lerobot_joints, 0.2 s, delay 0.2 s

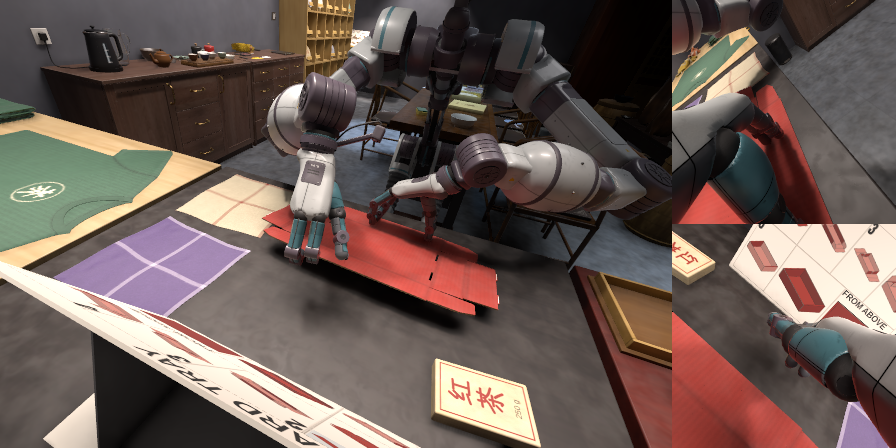R joints 84 25 -42 92 38 -93 31, 843 -98 909, -13 -2 -99, 98 15 -13, 0, tips 84 118 99, 33 101 130, 7 105 137. L joints 84 45 -63 115 87 -66 -34, 592 32 840, 2 -3 -100, 6 100 -3, 119, tips 21 14 151, 30 -128 154, 6 -130 154. Torso joints 396. Base. Camera 1273 85 1271, -78 -27 -56, -38 92 10
{"right_j1.pos": 84.4, "right_j2.pos": 24.8, "right_j3.pos": -41.7, "right_j4.pos": 92.1, "right_j5.pos": 37.9, "right_j6.pos": -92.9, "right_j7.pos": 31.2, "right_grip.pos": 0, "right_thumb_x.pos": 83.6, "right_thumb_y.pos": 117.7, "right_thumb_z.pos": 98.6, "right_index_x.pos": 33.4, "right_index_y.pos": 101.0, "right_index_z.pos": 130.0, "right_middle_x.pos": 6.6, "right_middle_y.pos": 105.4, "right_middle_z.pos": 137.5, "left_j1.pos": 84.4, "left_j2.pos": 44.5, "left_j3.pos": -63.4, "left_j4.pos": 114.6, "left_j5.pos": 87.1, "left_j6.pos": -66.3, "left_j7.pos": -34.0, "left_grip.pos": 100, "left_thumb_x.pos": 21.4, "left_thumb_y.pos": 13.9, "left_thumb_z.pos": 150.6, "left_index_x.pos": 30.1, "left_index_y.pos": -128.1, "left_index_z.pos": 154.1, "left_middle_x.pos": 5.7, "left_middle_y.pos": -130.5, "left_middle_z.pos": 154.3, "t1.pos": 396.2, "forward.pos": 0.0, "left.pos": 0.0, "turn_left.pos": 0.0}

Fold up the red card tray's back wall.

{"right_j1.pos": 83.9, "right_j2.pos": 24.9, "right_j3.pos": -41.8, "right_j4.pos": 91.4, "right_j5.pos": 37.7, "right_j6.pos": -92.2, "right_j7.pos": 31.0, "right_grip.pos": 0, "right_thumb_x.pos": 83.0, "right_thumb_y.pos": 117.5, "right_thumb_z.pos": 98.7, "right_index_x.pos": 33.5, "right_index_y.pos": 100.9, "right_index_z.pos": 129.9, "right_middle_x.pos": 6.9, "right_middle_y.pos": 105.1, "right_middle_z.pos": 137.6, "left_j1.pos": 84.1, "left_j2.pos": 44.0, "left_j3.pos": -64.2, "left_j4.pos": 113.7, "left_j5.pos": 86.5, "left_j6.pos": -66.6, "left_j7.pos": -34.2, "left_grip.pos": 90, "left_thumb_x.pos": 20.8, "left_thumb_y.pos": 8.2, "left_thumb_z.pos": 151.8, "left_index_x.pos": 30.1, "left_index_y.pos": -129.4, "left_index_z.pos": 153.9, "left_middle_x.pos": 6.0, "left_middle_y.pos": -125.5, "left_middle_z.pos": 156.2, "t1.pos": 395.7, "forward.pos": 0.0, "left.pos": 0.0, "turn_left.pos": 0.0}
